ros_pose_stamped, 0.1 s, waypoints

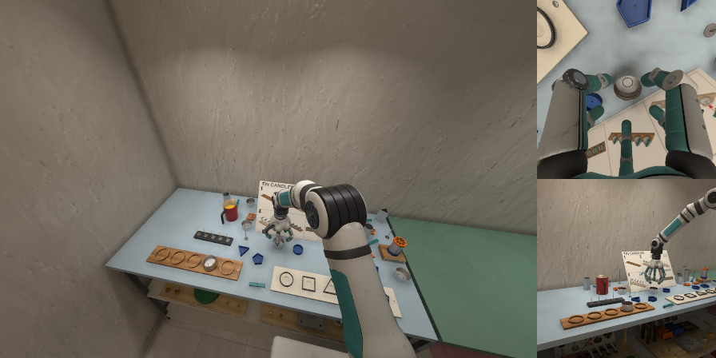R 598 261 930, 0 0 -100, 100 0 0, 78, tips 0 -47 147, 45 -14 146, 28 38 147, -28 38 147, -44 -14 147. Base. Camera 29 205 1709, 79 15 -59, 19 -98 0
pose: {position: {x: 0.5978, y: 0.2605, z: 0.9303}, orientation: {x: -0.706, y: -0.708, z: -0.001, w: 0.003}}
gripper: {position: 0.0779}
thumb: {thumb_x: 0.0000, thumb_y: -0.0467, thumb_z: 0.1467}
index: {index_x: 0.0446, index_y: -0.0145, index_z: 0.1464}
middle: {middle_x: 0.0277, middle_y: 0.0379, middle_z: 0.1469}
ring: {ring_x: -0.0277, ring_y: 0.0381, ring_z: 0.1470}
little: {little_x: -0.0445, little_y: -0.0144, little_z: 0.1466}
base: {forward: 0.0000, left: 0.0000, turn_left: 0.000}

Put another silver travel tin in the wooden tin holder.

pose: {position: {x: 0.5969, y: 0.2612, z: 0.9210}, orientation: {x: -0.707, y: -0.708, z: -0.006, w: 0.001}}
gripper: {position: 0.0772}
thumb: {thumb_x: 0.0000, thumb_y: -0.0468, thumb_z: 0.1466}
index: {index_x: 0.0452, index_y: -0.0148, index_z: 0.1464}
middle: {middle_x: 0.0270, middle_y: 0.0372, middle_z: 0.1469}
ring: {ring_x: -0.0278, ring_y: 0.0382, ring_z: 0.1469}
little: {little_x: -0.0446, little_y: -0.0149, little_z: 0.1465}
base: {forward: -0.0004, left: 0.0001, turn_left: 0.000}
